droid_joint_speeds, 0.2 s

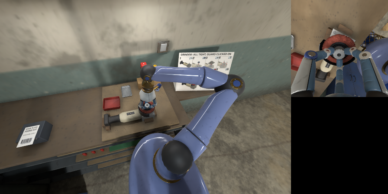R joints -115 -66 -73 129 -60 87 -109, 375 30 136, 0 1 -100, -100 7 0, 27, tips 0 -24 146, 18 12 147, -17 10 145. Torso joints 576. Base. Head -14 52. Camera 13 132 694, 60 -15 -78, -25 -97 0

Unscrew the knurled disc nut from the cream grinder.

[0.04, 0.07, 0.00, 0.00, 0.05, -0.05, 0.21, 0.91, 0.000, -0.022, 0.009, 0.031, 0.028, 0.018, -0.028, 0.008, 0.016, 0.000, 0.000, 0.000, 0.00, 0.00, 0.00]
